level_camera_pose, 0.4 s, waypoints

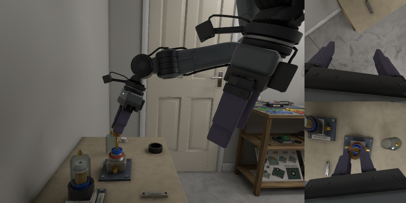R -103 194 550, -36 92 -14, -36 0 93, 25. L 129 91 279, -20 97 15, 61 0 79, 94. Base. Camera 344, 1 19 98, 100 -4 0
R474549388464592486464500593025 L532523320480597515561500579094 B500500500

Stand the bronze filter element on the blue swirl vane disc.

R474553388464592486464500593021
